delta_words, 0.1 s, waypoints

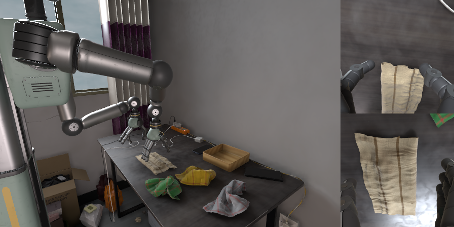R -88 437 920, -1 100 0, -82 -1 -58, 126, tips 0 -75 145, 23 73 147, 0 73 147, -23 73 149. L -227 425 1105, -1 100 -1, 82 1 58, 69, tips 0 44 145, 23 -102 129, 0 -43 147, -23 -103 129. Base. Camera 1255, -1 23 97, 100 4 0

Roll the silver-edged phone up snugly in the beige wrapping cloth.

R left 6 down 2 away 8 close 18t500512499i500488500m500488500r500489498 L right 1 away 1 open 1t500499500i500500500m500500500r500500500 B501500500
